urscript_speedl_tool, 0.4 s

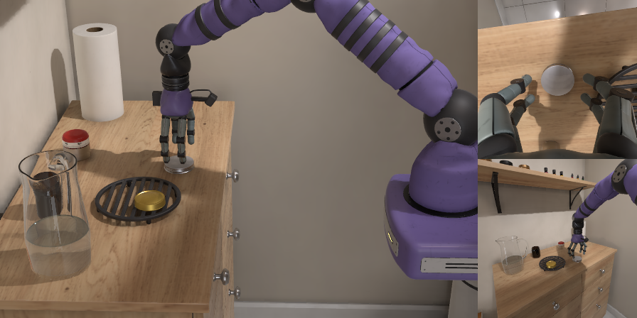R -146 794 1620, 0 100 0, -13 0 -99, 80, tips 19 -48 147, 18 48 147, -18 48 147, -18 -48 147. Camera 1693, -1 45 89, 100 1 0

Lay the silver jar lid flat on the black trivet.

speedl(in_tool([-0.002, -0.001, 0.021, 0.00, 0.00, 0.00]), a=5)
rq_move(94)
set_thumb([0.000, 0.000, 0.000])
set_index([0.000, 0.000, 0.000])
set_middle([0.000, 0.000, 0.000])
set_ring([0.000, 0.000, 0.000])
